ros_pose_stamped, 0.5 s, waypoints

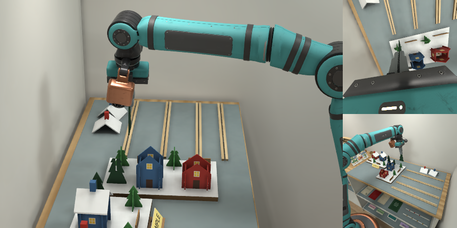R 699 -339 223, -4 -15 -99, -97 26 0, 2. Base. Camera 916 1109 893, -21 -88 -44, -98 22 2
pose: {position: {x: 0.6995, y: -0.3395, z: 0.2231}, orientation: {x: 0.606, y: -0.791, z: 0.046, w: 0.063}}
gripper: {position: 0.0023}
base: {forward: 0.0000, left: 0.0000, turn_left: 0.000}

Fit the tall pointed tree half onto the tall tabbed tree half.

pose: {position: {x: 0.7526, y: -0.2376, z: 0.2193}, orientation: {x: 0.607, y: -0.791, z: 0.045, w: 0.060}}
gripper: {position: 0.0000}
